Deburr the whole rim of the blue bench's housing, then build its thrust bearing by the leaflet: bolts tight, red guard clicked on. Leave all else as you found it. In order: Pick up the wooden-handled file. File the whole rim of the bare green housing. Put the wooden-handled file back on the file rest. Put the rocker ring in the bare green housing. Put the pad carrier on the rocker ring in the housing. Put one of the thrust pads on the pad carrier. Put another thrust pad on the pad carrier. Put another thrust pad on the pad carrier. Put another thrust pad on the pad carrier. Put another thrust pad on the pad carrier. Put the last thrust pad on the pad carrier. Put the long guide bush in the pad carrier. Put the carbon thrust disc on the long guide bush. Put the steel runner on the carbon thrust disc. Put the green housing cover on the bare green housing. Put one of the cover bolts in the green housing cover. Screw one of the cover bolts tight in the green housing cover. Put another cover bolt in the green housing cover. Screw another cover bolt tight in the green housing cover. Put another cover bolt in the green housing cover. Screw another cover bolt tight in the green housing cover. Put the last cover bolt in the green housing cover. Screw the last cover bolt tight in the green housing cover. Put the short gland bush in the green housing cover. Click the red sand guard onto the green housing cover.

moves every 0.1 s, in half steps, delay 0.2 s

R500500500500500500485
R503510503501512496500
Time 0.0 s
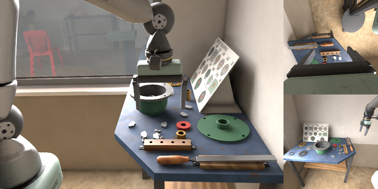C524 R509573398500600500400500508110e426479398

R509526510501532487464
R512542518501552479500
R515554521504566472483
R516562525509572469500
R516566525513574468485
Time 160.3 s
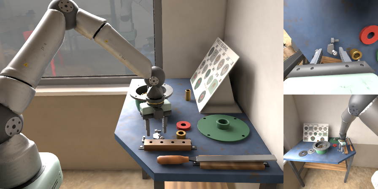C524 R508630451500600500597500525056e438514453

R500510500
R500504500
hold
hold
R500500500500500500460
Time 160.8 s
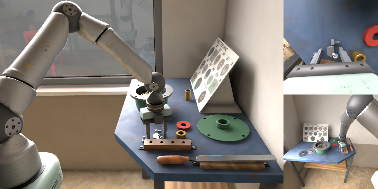C524 R508633451500600500597500525056e439515454

R500500500500500500460
R500500500500500500460
R500500500500500500476
hold
hold
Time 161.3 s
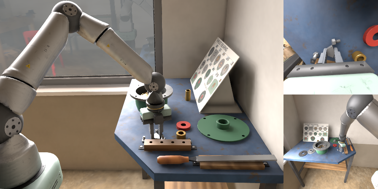C524 R507633451500600500597500525023e439515454

R500482502
R497466505500494500500
R489466515500474500500
R480474527500454500500
R472482537500438500500
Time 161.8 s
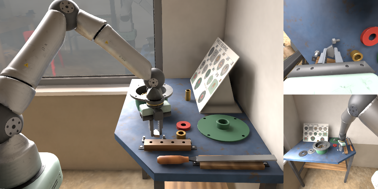C524 R506628453500600500594500533023e437512452

R467490545500428500500
R468496547500424500500
R468500547500426500500
R470506540500434500500
R475514533500446502500
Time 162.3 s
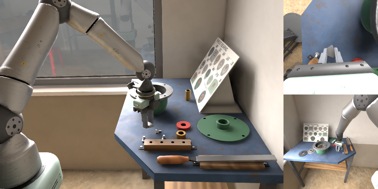C524 R498626464500600500553500585023e432506449

R486524520500466502500
R496532507500486500500
R499530502
R498522500
R498512500500500500500
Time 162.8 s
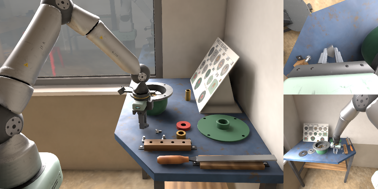C524 R495632469500600500527500596023e434509451

R500502500
hold
hold
R500502500500500500533
hold
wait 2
